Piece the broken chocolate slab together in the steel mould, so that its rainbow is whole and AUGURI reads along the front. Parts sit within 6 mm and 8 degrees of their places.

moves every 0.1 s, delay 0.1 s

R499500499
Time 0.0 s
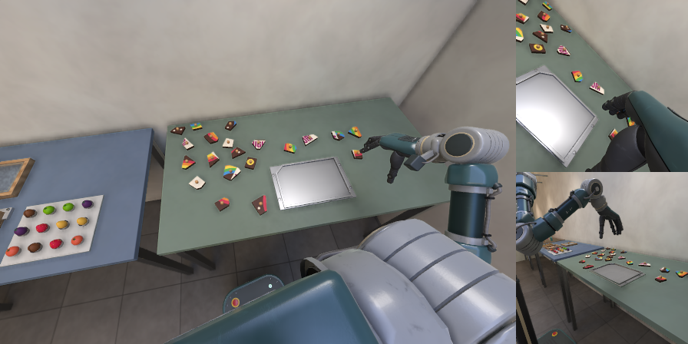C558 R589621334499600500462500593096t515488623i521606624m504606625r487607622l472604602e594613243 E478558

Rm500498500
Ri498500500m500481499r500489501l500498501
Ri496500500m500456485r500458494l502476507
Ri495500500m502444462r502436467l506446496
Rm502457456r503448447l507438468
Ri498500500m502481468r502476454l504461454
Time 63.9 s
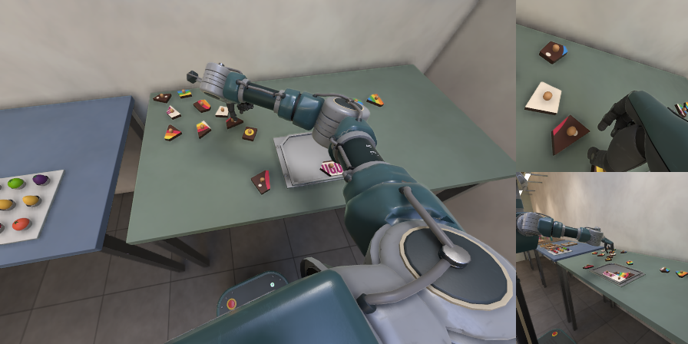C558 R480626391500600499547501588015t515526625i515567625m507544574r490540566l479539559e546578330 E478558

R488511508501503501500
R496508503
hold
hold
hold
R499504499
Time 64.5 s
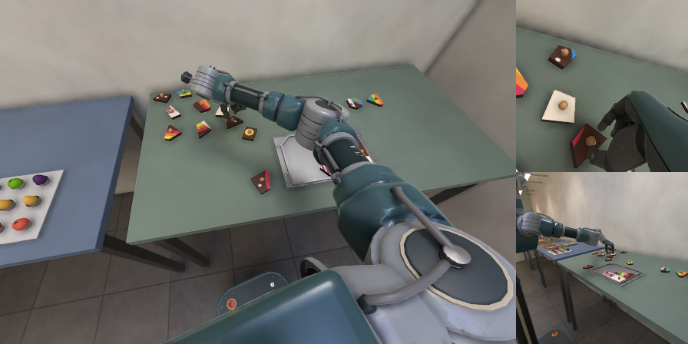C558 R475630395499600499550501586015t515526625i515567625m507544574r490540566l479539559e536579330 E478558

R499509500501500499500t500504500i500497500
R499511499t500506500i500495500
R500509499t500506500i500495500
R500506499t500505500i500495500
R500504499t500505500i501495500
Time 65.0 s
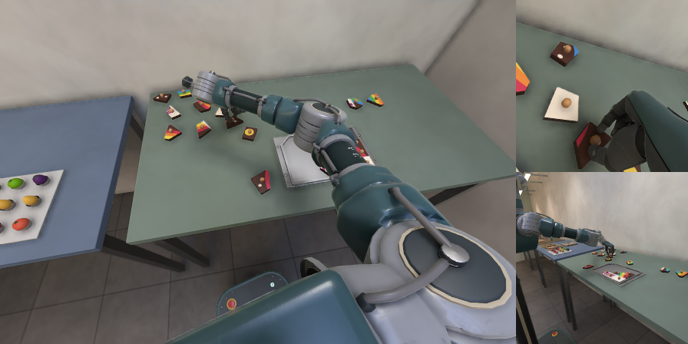C558 R475634395500600500550500586008t515531625i515563626m507544574r490540566l479539559e535580330 E478558

R499501498t500505500i501495500
Rt500502499i500498499
Rt501506498i501494498m500500498r500500499l500500499
Rt500507497i501492497m500500497r500500497l500500497
hold
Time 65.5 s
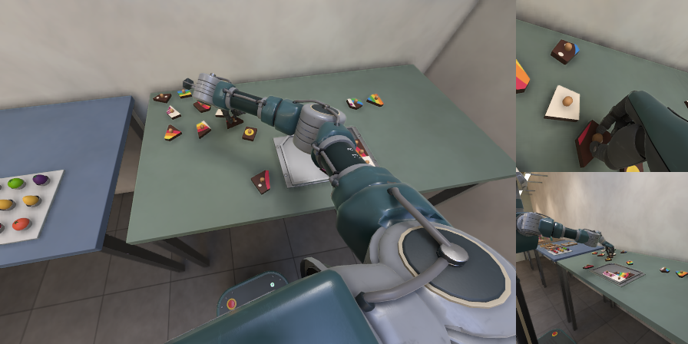C558 R475635395500600500550500586002t515535624i516560625m507544574r490540565l479539559e535581329 E478558

Rm500500497r500500497
Rt501507498m500500497r500500497l501501498
R501494498500499500500m500500497l501501498
R502486498500497500500m500500497r500500497l500501498e508491503
R509476496500489500500
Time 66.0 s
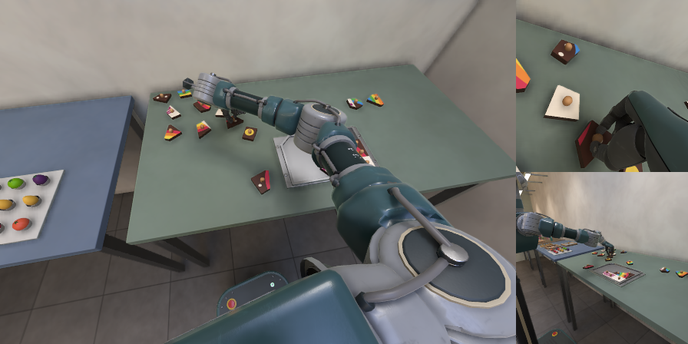C558 R475634395500600500549500587002t515535624i516559625m507544569r490540561l479540555e535581329 E478558

R518471492500478500500m500500497r500501498l500500498
R527474489500468500500
R531482487500463500500
R532491486500460500500m500500498r499501499l500501499
R531496486500459500500e562488481
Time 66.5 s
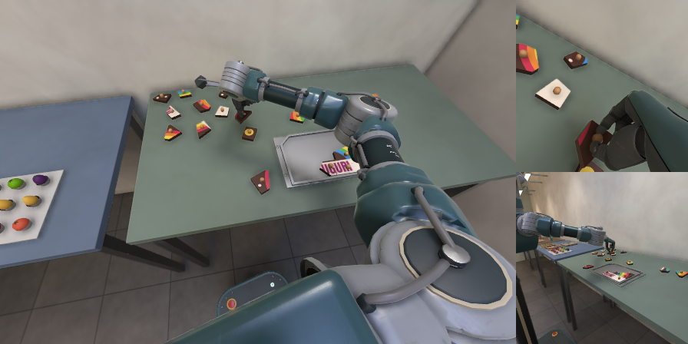C558 R486623391500600500505500600002t515535624i516559625m507544566r490541559l479540553e557576329 E478558

R532499486500459500500e556486479
R532500487500459500500e549486478
R532500486500459500500e542487478
R531500487500460501500
R531500487500461501500
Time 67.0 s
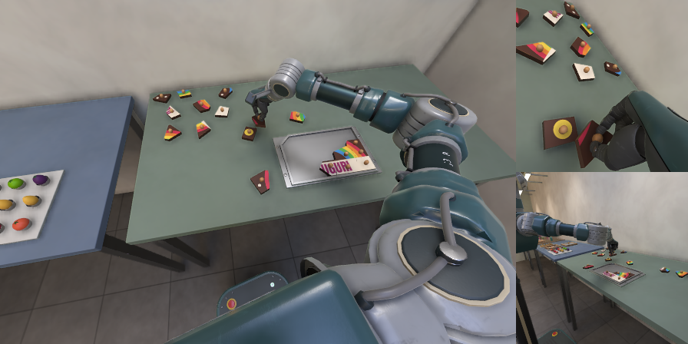C558 R502623385500600501438499578002t515535624i516559625m507544564r490541558l478541552e584569319 E478558

R530500488499462501500
R530500488499462500500
R531499488500461500500
R532500487500459500500
R532500487500458500500
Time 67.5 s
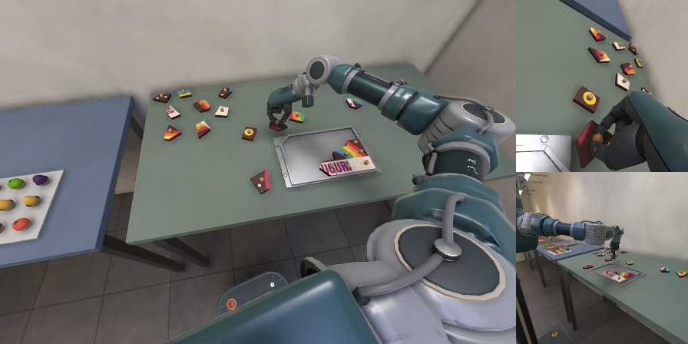C558 R517623380499600500404499530002t515535624i516559625m507544564r490541558l478541552e593567313 E478558

R531500486499458500500
R531500486499459500500
R530501487499461500500
R527506489500466499500e487501511
R521512490500472499500e488503509
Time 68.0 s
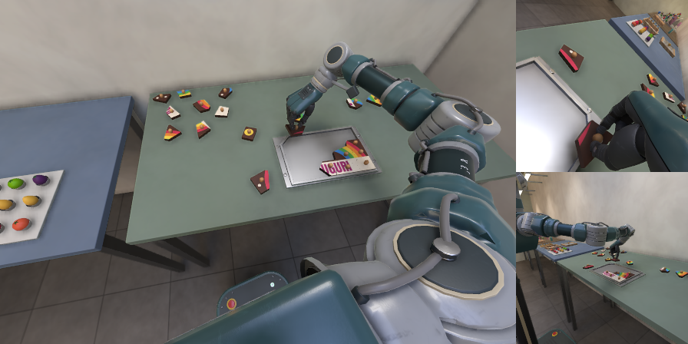C558 R534623373498600499411498455002t515535624i516559625m507544564r490541558l478541552e590568315 E478558

R513516493500482499500e490504507
R506515495499491499500
R502508498
R500502498500499499500
hold
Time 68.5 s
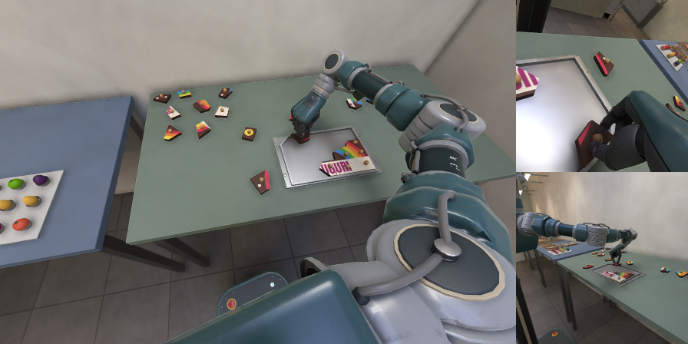C558 R539630371499600498423498436002t515535624i516559625m507544564r490541558l478541552e587570317 E478558

hold
hold
R499501499500501500500
R499503499
R499504499499501499500
R500505499
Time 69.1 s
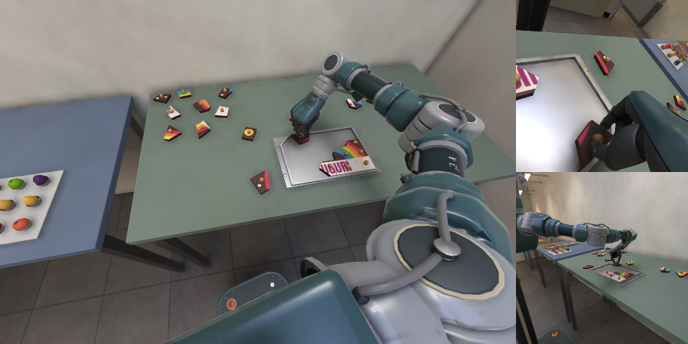C558 R539631371499600499423498437002t515535624i516559625m507544564r490541558l478541552e587570317 E478558

R500505499
R500504499
R499502500
R498501501
hold
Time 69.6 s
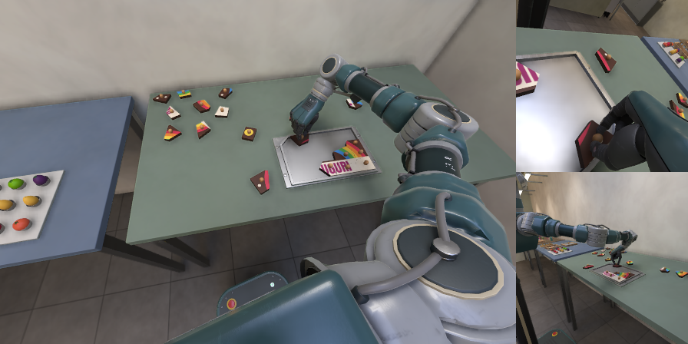C558 R539633372500600498422498437002t515535624i516559625m507544564r490541558l478541552e586571317 E478558

hold
hold
Rt501504499i501496499
Rt500501500i500499500
R500498499t500499500i500501500
R500497499t500499500i500501500
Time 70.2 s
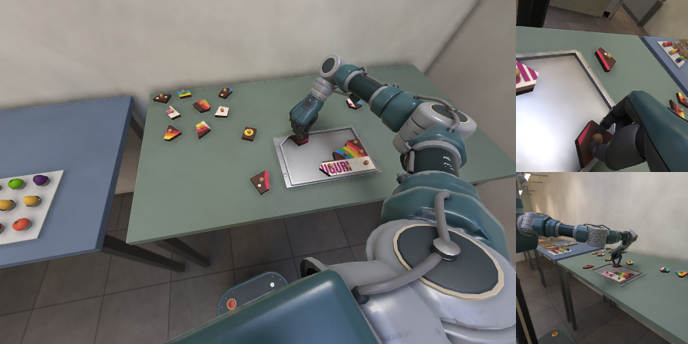C558 R539633372500600498422499437002t515534624i516559625m507544564r490541558l478541552e585571318 E478558

R500493498t500498500i500502500
R499490498501501500500t500497500i499503500
R495486499501503500500t500494500i499505500m500500502r500500502l500500502
R490484500500507500500i499505500r500500503l500500503
R477485503500516500500m499499507r500500504l500500503
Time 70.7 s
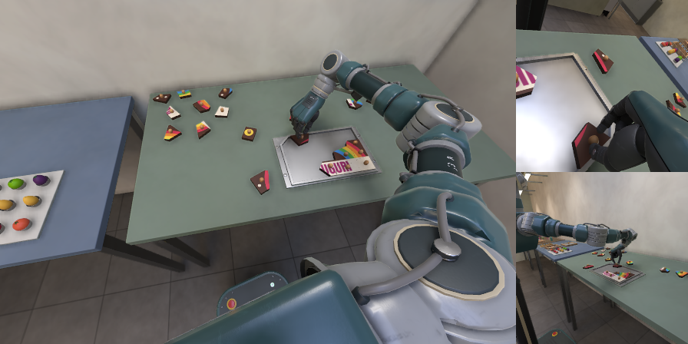C558 R539630372500600498421499438008t515530624i515563625m507544565r490541558l478541552e586570317 E478558

R465489505500525500500i500502500r500500502l501498505
R456494506501531500500t500499500m500500504r500500502l501498503
R452497506501534500500m500501503r500500502l501499503e503499498
R450499506501536500500m500500502r500500502
R450500507501537500500m500500502r500500502l500500502
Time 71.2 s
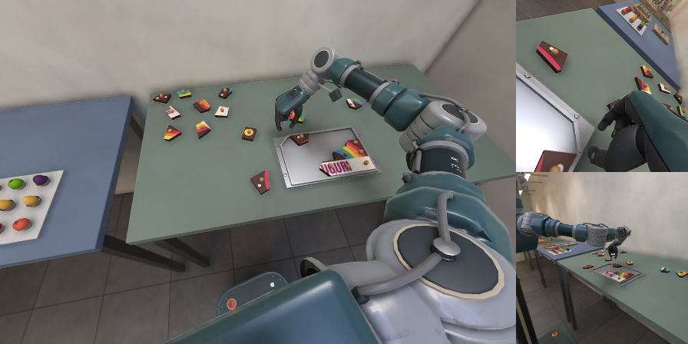C558 R521625375500600498403500476014t515527624i515568625m507543571r490541563l479539558e587570317 E478558

R451501507501536501500m500500502r500500502
R453502507501534501500
R458505506501530501500r500499501
R465508505501525500500r500499501
R476510502501517500500
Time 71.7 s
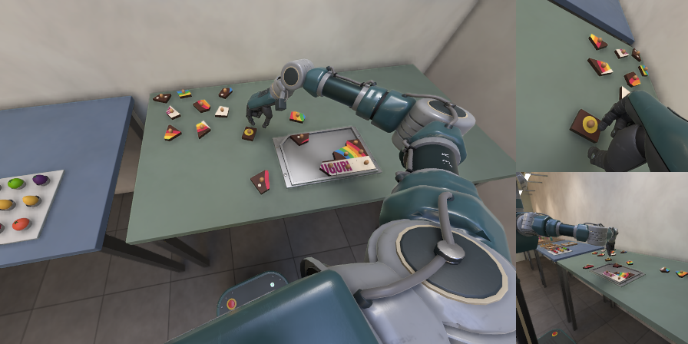C558 R498626379499600499406500535014t515526624i515567625m506543574r490541565l478539560e583570320 E478558

R486510500501510500500
R494507499
hold
R499500499500500500500
hold
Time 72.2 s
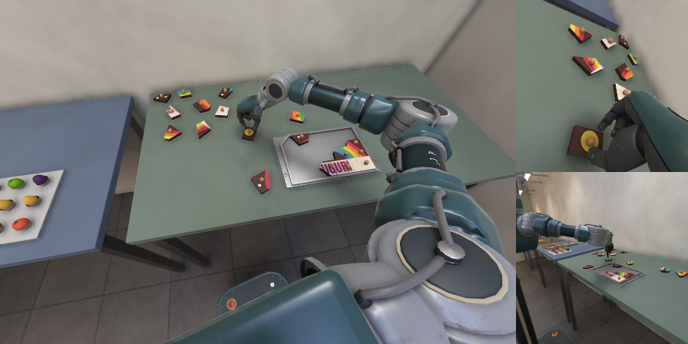C558 R491630380499600500413500550014t515526624i515567625m506543574r490540566l478539560e580572321 E478558

hold
R500504499
R500509499t500503500i500497500e498500501
R500511499t500505500i500495500
R499509499i500495500
R500507499t500504500i500494500
